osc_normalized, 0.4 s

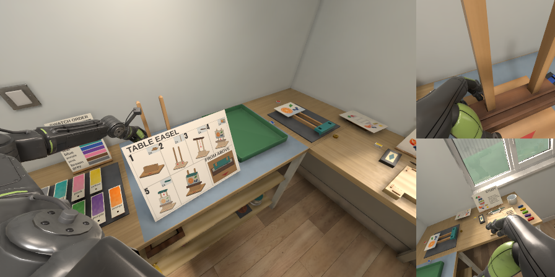R 391 -300 463, 67 51 -54, 57 -82 -5, 96, tips 15 -12 123, 21 106 124, 4 106 125, -13 107 122, -28 104 102. L 468 575 96, 33 -39 -86, -52 -84 18, 66, tips 15 -6 124, 23 -86 125, 6 -87 126, -10 -42 61, -22 -39 56. Base. Head 29 41. Camera 95 41 627, 66 36 -66, 48 -88 0

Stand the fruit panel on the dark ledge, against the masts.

[0.000, 0.000, 0.000, 0.000, 0.000, 0.000, -1.00, 0.000, 0.000, 0.000, 0.000, 0.000, 0.000, 0.000, 0.000, 0.000, 0.000, 0.000, 0.000, 0.000, 0.000, 0.000, -0.008, 0.013, 0.029, 0.000, 0.000, 0.000, -0.32, -0.001, -0.008, 0.000, 0.000, 0.000, 0.000, 0.000, 0.000, 0.000, 0.001, 0.003, 0.017, -0.002, 0.000, 0.014, 0.000, 0.000, 0.000, 0.000, 0.000]
